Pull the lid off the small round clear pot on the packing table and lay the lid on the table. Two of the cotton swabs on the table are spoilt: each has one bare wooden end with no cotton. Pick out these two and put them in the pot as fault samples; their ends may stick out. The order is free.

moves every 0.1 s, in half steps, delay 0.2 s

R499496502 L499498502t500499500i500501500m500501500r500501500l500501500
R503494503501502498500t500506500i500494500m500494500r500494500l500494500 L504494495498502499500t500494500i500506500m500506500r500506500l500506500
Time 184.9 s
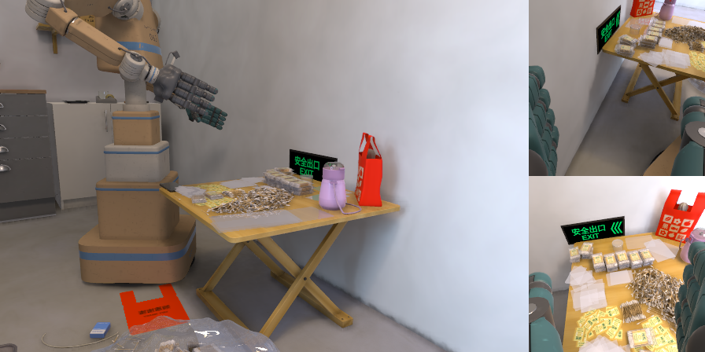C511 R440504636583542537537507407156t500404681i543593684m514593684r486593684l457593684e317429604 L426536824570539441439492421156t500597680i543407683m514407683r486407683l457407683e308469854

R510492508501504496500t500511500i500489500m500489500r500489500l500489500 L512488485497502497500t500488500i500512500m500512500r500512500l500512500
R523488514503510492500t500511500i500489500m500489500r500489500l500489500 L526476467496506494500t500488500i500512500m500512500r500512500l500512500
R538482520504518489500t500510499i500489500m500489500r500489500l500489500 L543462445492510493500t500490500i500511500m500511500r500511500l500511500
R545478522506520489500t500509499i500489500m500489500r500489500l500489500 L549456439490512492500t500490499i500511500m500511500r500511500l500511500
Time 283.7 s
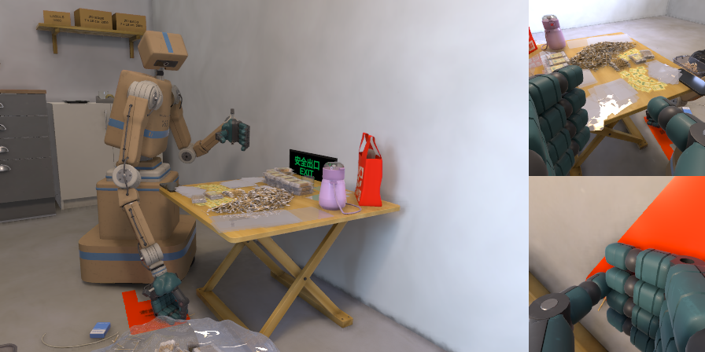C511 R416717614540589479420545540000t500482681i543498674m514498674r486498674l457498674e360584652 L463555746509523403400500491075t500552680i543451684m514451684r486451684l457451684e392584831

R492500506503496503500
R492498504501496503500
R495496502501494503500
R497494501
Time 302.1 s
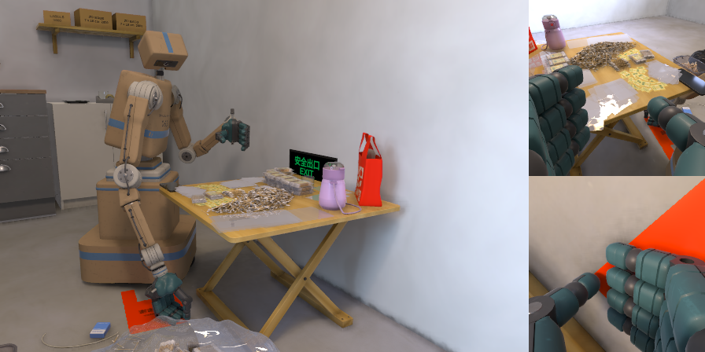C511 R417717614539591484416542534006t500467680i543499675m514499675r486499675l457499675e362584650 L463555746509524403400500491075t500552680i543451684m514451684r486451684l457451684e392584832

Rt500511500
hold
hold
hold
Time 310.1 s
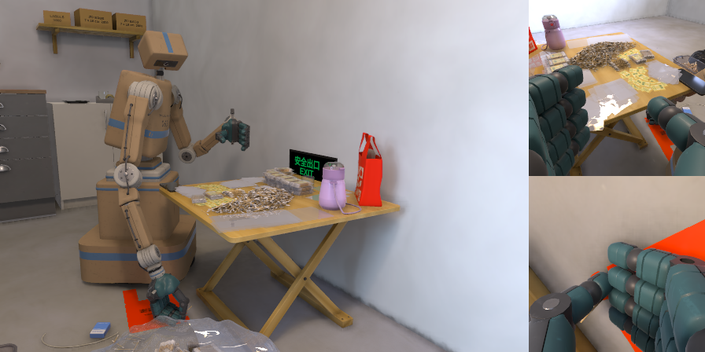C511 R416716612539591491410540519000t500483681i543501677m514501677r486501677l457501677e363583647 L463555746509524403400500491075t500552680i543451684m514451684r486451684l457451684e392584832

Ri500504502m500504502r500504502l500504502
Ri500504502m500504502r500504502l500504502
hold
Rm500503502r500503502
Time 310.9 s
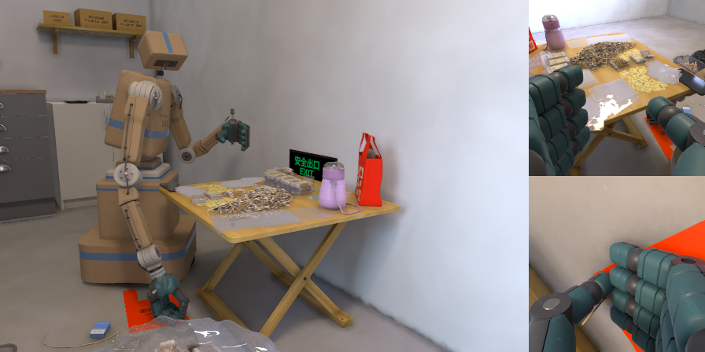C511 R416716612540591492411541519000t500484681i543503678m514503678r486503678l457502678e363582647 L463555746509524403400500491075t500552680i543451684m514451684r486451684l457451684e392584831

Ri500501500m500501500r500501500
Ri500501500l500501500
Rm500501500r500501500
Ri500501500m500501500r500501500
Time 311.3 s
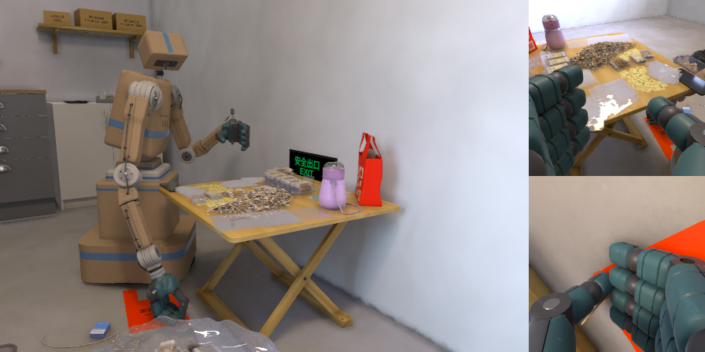C511 R416716612540591492411541519000t500484681i543502678m514502678r486502678l457502678e363582647 L463555746509524403400500491075t500552680i543451684m514451684r486451684l457451684e392584831

hold
Rl500502501
Rm500501501r500501501
Ri500502501l500502502
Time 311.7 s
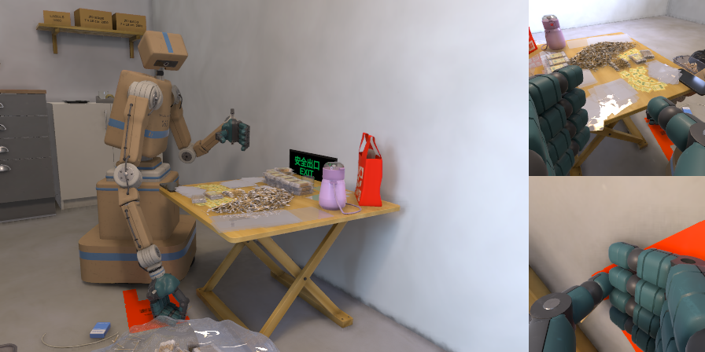C511 R416716612540591492410540519000t500484681i543502677m514502677r486502677l457502677e363582647 L463555746509524403400500491075t500552680i543451684m514451684r486451684l457451684e392584831

Ri500502502r500502502
Rm500502502l500503503
Ri500502502
hold
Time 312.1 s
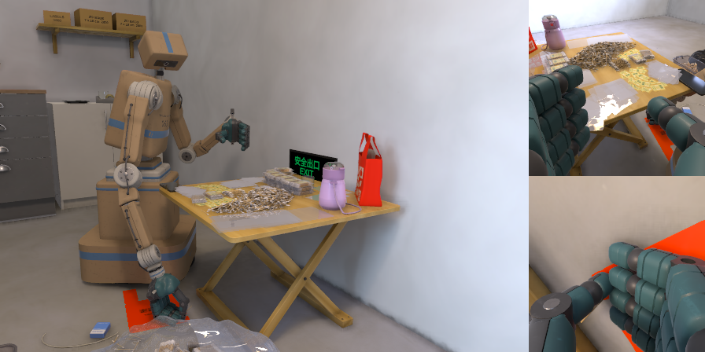C511 R416716612540591492410541519000t500484681i543502677m514502677r486502677l457502677e363582647 L463555746509524403400500491075t500552680i543451684m514451684r486451684l457451684e392584832

Rl500503502
Ri500502501
Rm500501500r500502500l500503501
Ri500502500
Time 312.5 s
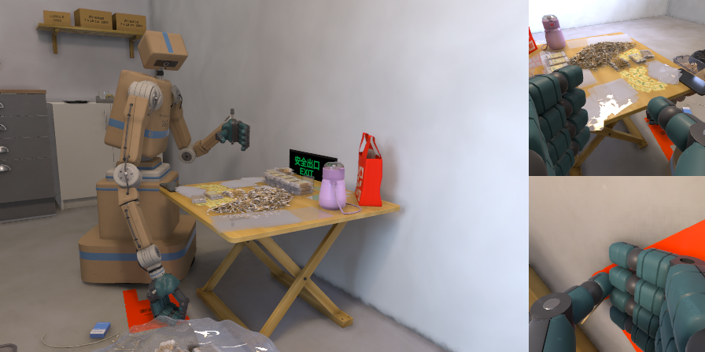C511 R416716612540591492411541519000t500484681i543502678m514502678r486502678l457502678e363582647 L463555746509524403400500491075t500552680i543451684m514451684r486451684l457451684e392584831

Rt500506497m500501499r500501499l500502500
Rt500506498i500501500
Rt500505498
hold
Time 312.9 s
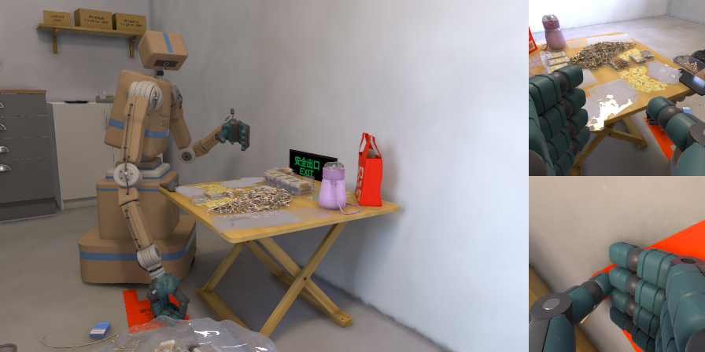C511 R416716612540591492411541519000t500484681i543502677m514502677r486502677l457502677e363582647 L463555746509524403400500491075t500552680i543451684m514451684r486451684l457451684e392584831

Ri500500501m500500501r500500501l500501502
Ri500500502m500499502r500499502l500500502
Ri500499501m500498501r500498501l500499501
Ri500499501m500499501r500499501l500499501
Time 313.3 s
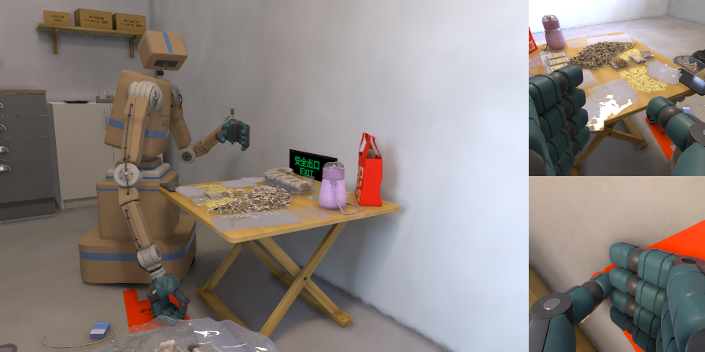C511 R416716612540591491411541519000t500485680i543502677m514502677r486502677l457502677e363582647 L463555746509524403400500491075t500552680i543451684m514451684r486451684l457451684e392584831

Rl500500501
Ri500501501m500501501r500501501l500502501
Ri500502500m500502500r500502500
Ri500503500m500503500r500503500l500504500
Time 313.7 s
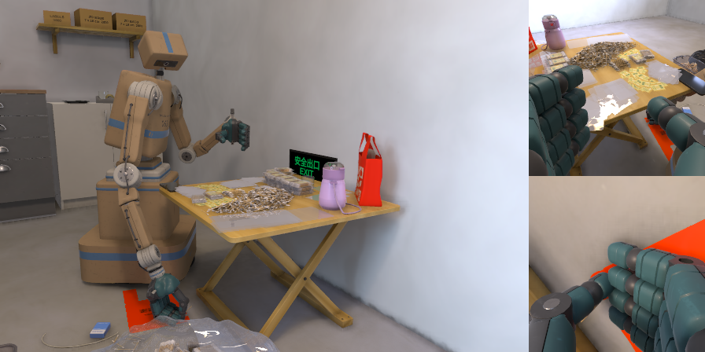C511 R416716612540591492410540519000t500484681i543501678m514501678r486501678l457501678e363582647 L463555746509524403400500491075t500552680i543451684m514451684r486451684l457451684e392584831

Ri500504499m500503499r500503499l500504500
Rm500503500r500503500l500504500
hold
Ri500501501m500501501r500501501l500502501
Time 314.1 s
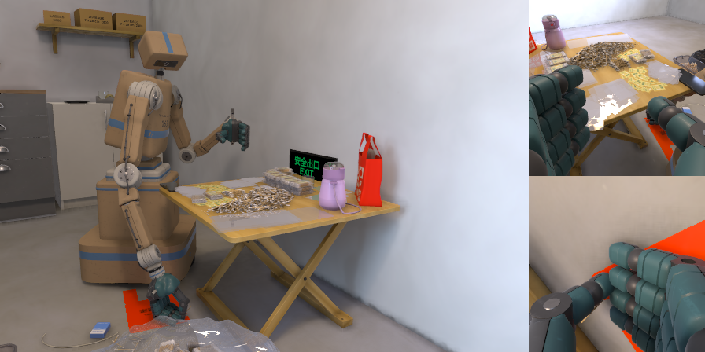C511 R416716612540591492411541519000t500485680i543503677m514503677r486503677l457503677e363582647 L463555746509524403400500491075t500552680i543451684m514451684r486451684l457451684e392584831

Ri500500502m500499502r500499502l500500502
Ri500496501m500496501r500496501l500497501
R496498501i500495500m500495500r500495500l500496500
R497496501i500496500m500496500r500496500l500497500
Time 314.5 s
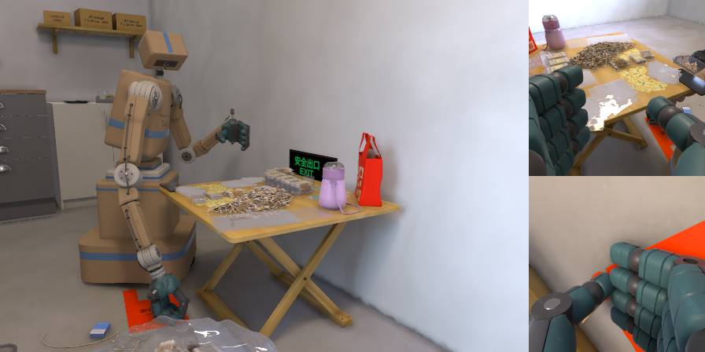C511 R416716612540591491411541519000t500486680i543503677m514503677r486503677l457503677e363582647 L463555746509524403400500491075t500552680i543451684m514451684r486451684l457451684e392584831

R500494500l500498500
R500492500i500499500m500499500r500499500l500500499
R500492500500500500500i500501499m500501499r500501499l500502499
R499492502i500502499
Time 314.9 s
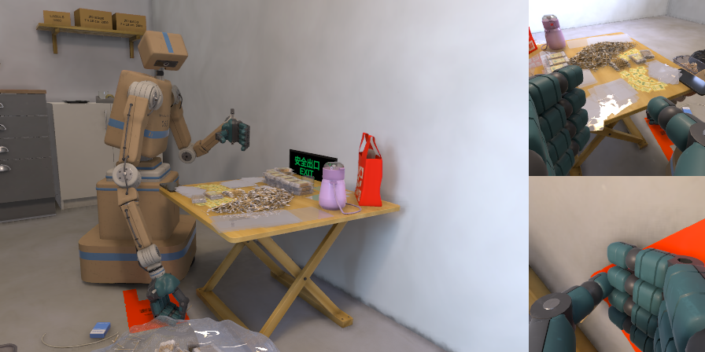C511 R416716612539592491410540518000t500484681i543500678m514500678r486500678l457500678e362582647 L463555746509524403400500491075t500552680i543451684m514451684r486451684l457451684e392584832

Rm500501499r500501499
hold
R500496500t500490500
Rt500491499
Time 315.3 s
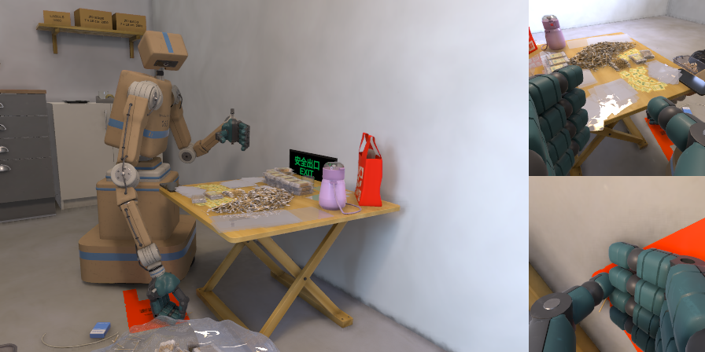C511 R416715612539592491410540519000t500485680i543502677m514502677r486502677l457502677e360582647 L463555746509524403400500491075t500552680i543451684m514451684r486451684l457451684e392584832

Rt500490499
Rt500489500
Rt500487500
Rt500487500
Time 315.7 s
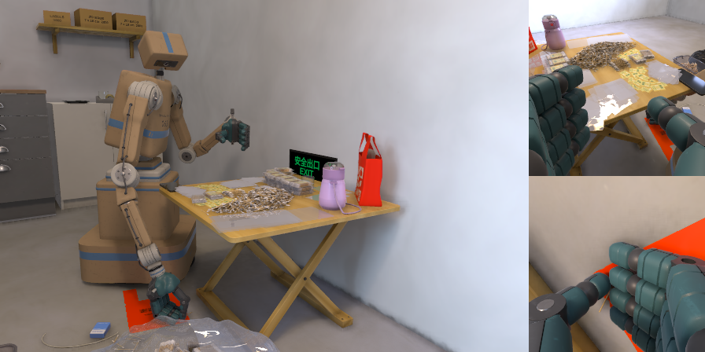C511 R416715612539592491410540519000t500478680i543502677m514502677r486502677l457502677e361582647 L463555746509524403400500491075t500552680i543451684m514451684r486451684l457451684e392584832

Rt500486500
Rt500489500
hold
hold
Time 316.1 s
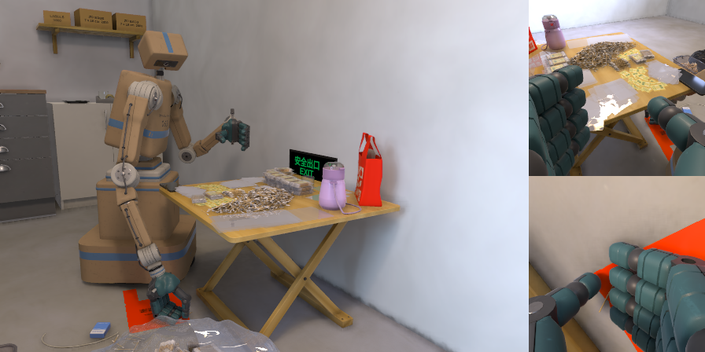C511 R416715612539592491410540519011t500465680i543502677m514502677r486502677l457502677e361582647 L463555746509524403400500491075t500552680i543451684m514451684r486451684l457451684e392584832

hold
hold
R497490501500504500500
R495486502501508498500
R490488505499512497500
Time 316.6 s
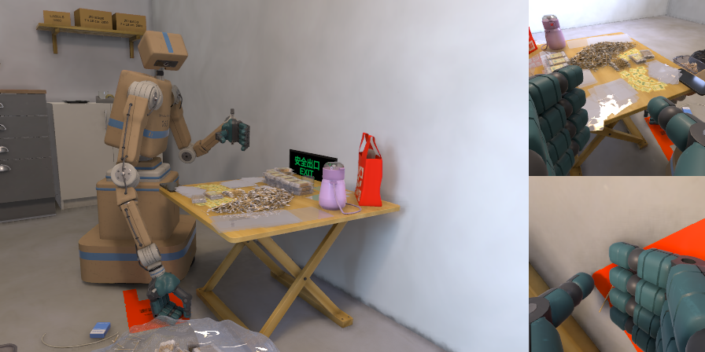C511 R416715612539592491410540519018t500458680i543502677m514502677r486502677l457502677e361582647 L463555746509524403400500491075t500552680i543451684m514451684r486451684l457451684e392584832

R487492508499512497500
R482496509501514498500
R482498509501514498500
R482498509499512497500
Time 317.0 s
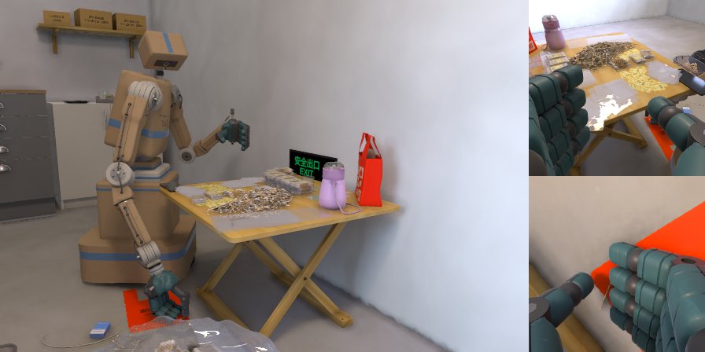C511 R413714613539591488412541525018t500458680i543502677m514502677r486502677l457502677e355582648 L463555746509524403400500491075t500552680i543451684m514451684r486451684l457451684e392584832

R487498508499508497500
R494496504501504498500
hold
hold
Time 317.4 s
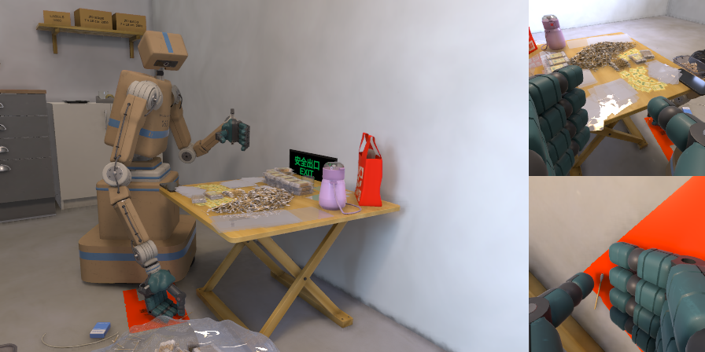C511 R410714615539591484416542533018t500458680i543502677m514502677r486502677l457502677e351582650 L463555746509524403400500491075t500552680i543451684m514451684r486451684l457451684e392584832

hold
R506500502
R513502505
R519502507498502499500
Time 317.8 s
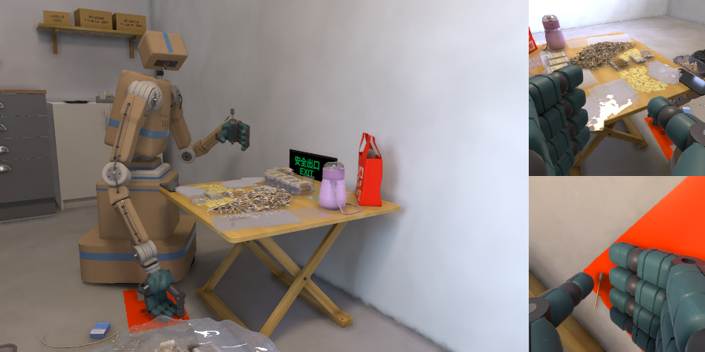C511 R410714615539591485416542534018t500458680i543502677m514502677r486502677l457502677e351582650 L463555746509524403400500491075t500552680i543451684m514451684r486451684l457451684e392584832

R519502507
R516504508500502500500
R513502505500502500500
R512500502
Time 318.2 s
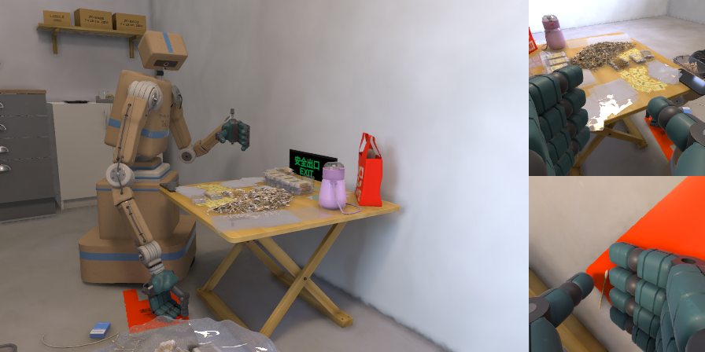C511 R414715616539590484416543534018t500458680i543502677m514502677r486502677l457502677e354583651 L463555746509524403400500491075t500552680i543451684m514451684r486451684l457451684e392584832

R510498497500502500500
R506498496
R506496496
R508496496
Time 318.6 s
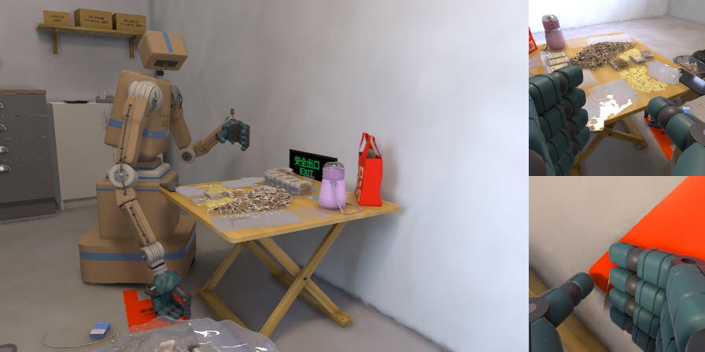C511 R416716616539591483417543536018t500458680i543502677m514502677r486502677l457502677e357584651 L463555746509524403400500491075t500552680i543451684m514451684r486451684l457451684e392584832

R508496494
R508496494500502500500
R504496495
R504496495
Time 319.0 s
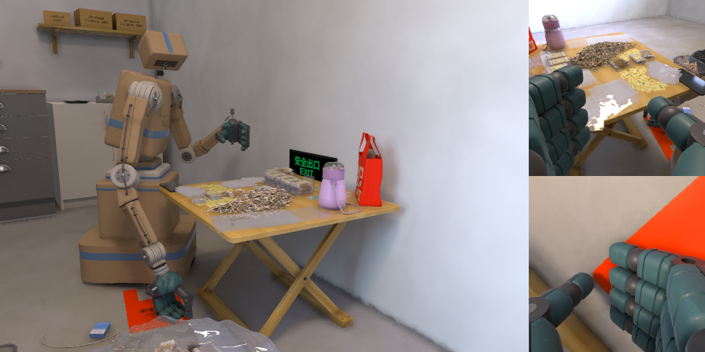C511 R418716615539591483417542536018t500458680i543502677m514502677r486502677l457502677e360584651 L463555746509524403400500491075t500552680i543451684m514451684r486451684l457451684e392584832

R506498496
R505498498
R503498499
R501498498
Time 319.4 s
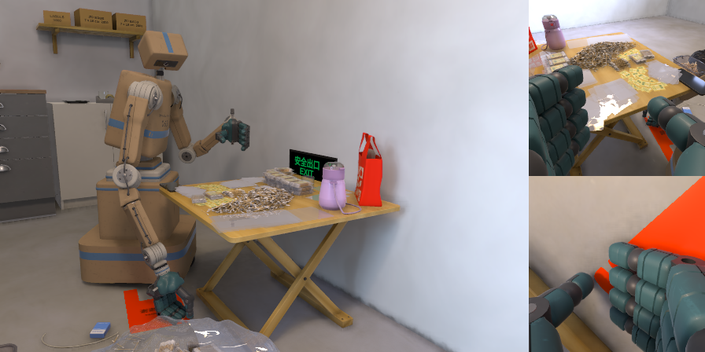C511 R419716615539591483417542536018t500458680i543502677m514502677r486502677l457502677e361584650 L463555746509524403400500491075t500552680i543451684m514451684r486451684l457451684e392584832

hold
R500498500
hold
Rm500501501r500501501
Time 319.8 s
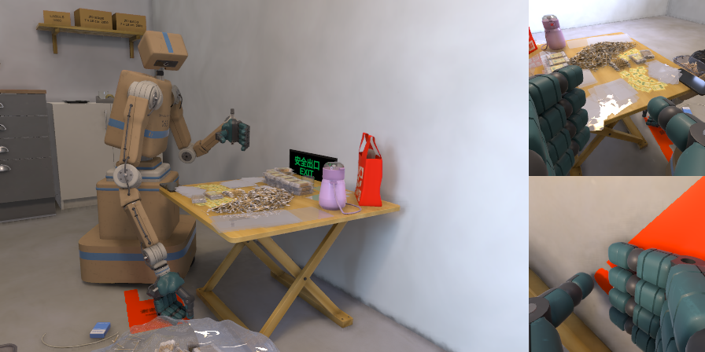C511 R419716614539591483417542537017t500458680i543501677m514501677r486501677l457501677e362584650 L463555746509524403400500491075t500552680i543451684m514451684r486451684l457451684e392584832

Rt500511500
Rt500509502l500501501
Rt500509502
Rt500510502i500501501
Rt500511500
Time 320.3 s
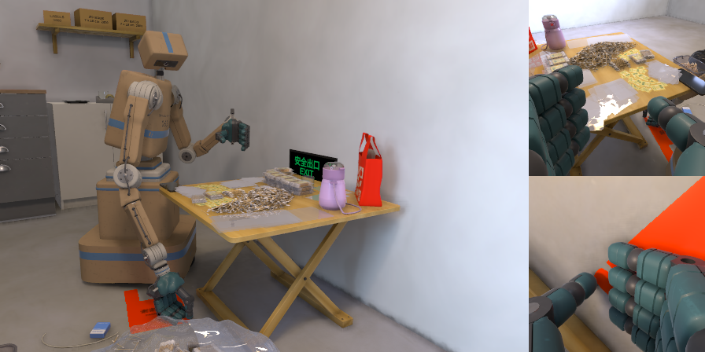C511 R419716614539591483417542536012t500463680i543501677m514501677r486501677l457501677e362584650 L463555746509524403400500491075t500552680i543451684m514451684r486451684l457451684e392584832

Rt500513499
Rt500513499
Rt500510499
hold
